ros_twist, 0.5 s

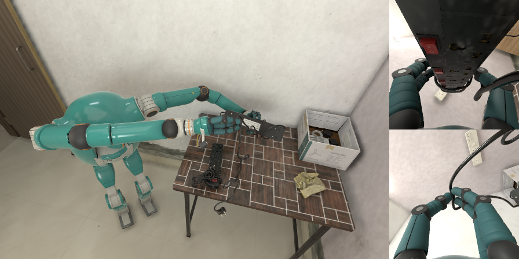R 584 391 493, 57 80 19, -19 35 -92, 0, tips 0 -11 145, 12 3 146, -12 6 148. L 440 660 252, 75 -47 47, 26 -45 -86, 62, tips 0 39 145, 12 -40 146, -12 -40 147. Camera 977 -9 972, -63 37 -68, 51 86 0

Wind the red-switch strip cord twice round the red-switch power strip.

right_twist: {linear: {x: -0.018, y: 0.018, z: -0.013}, angular: {x: -0.09, y: -0.10, z: 0.00}}
right_gripper: {position: 0.000}
right_thumb: {thumb_x: 0.000, thumb_y: 0.000, thumb_z: 0.000}
right_index: {index_x: 0.000, index_y: 0.000, index_z: 0.000}
right_middle: {middle_x: 0.000, middle_y: 0.000, middle_z: 0.000}
left_twist: {linear: {x: 0.028, y: -0.040, z: -0.060}, angular: {x: 0.47, y: 0.18, z: 0.00}}
left_gripper: {position: 0.047}
left_thumb: {thumb_x: 0.000, thumb_y: 0.000, thumb_z: 0.000}
left_index: {index_x: 0.000, index_y: 0.000, index_z: 0.000}
left_middle: {middle_x: 0.000, middle_y: 0.000, middle_z: 0.000}
